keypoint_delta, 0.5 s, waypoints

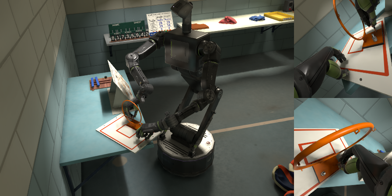R -149 949 1388, 0 100 0, -99 0 12, 5, tips 16 37 125, 24 57 125, 6 56 125, -10 43 56, -22 42 51. L -83 985 1199, -41 91 4, 91 41 -9, 29, tips 15 -25 124, 24 -69 125, 6 -70 125, -10 -40 66, -22 -39 59. Base. Camera 1724, -3 51 86, 100 6 0

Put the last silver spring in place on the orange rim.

R500523500497499500506499499t501507498i499497499m500496498r500499501l500500500 L502509501514505499488494501t499514502i500500500m500500500r500500500l500500500
